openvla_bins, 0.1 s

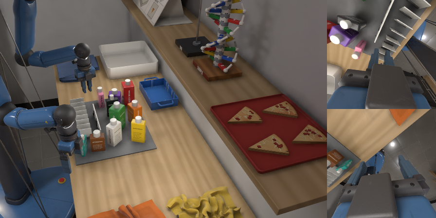R -353 200 1260, -4 80 59, -18 58 -80, 94. L -403 -104 1702, -4 80 59, -82 31 -48, 20. Base. Camera 1133, 4 -80 -59

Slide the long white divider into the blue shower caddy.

128 128 128 128 128 128 255 128 128 128 128 128 127 54 130 130 118
